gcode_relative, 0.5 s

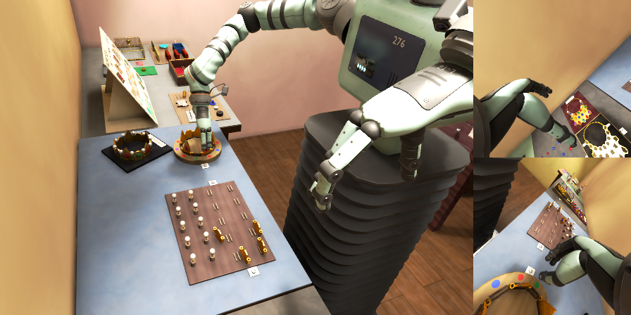R 396 -245 85, -1 -4 -100, 23 97 -4, 22, tips 13 22 105, 20 56 106, 6 57 105. L 420 372 462, 0 0 -100, -100 0 0, 81, tips 13 10 103, 18 -89 104, 3 -90 105. Base. Camera 615 533 651, -31 -73 -61, -94 34 6

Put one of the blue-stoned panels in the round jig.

T1 G91 G1 X-18.4 Y116.1 Z0.2 A0.5 B0.0 C-31.6 S21.9
T2 G91 G1 X0.2 Y0.3 Z-0.2
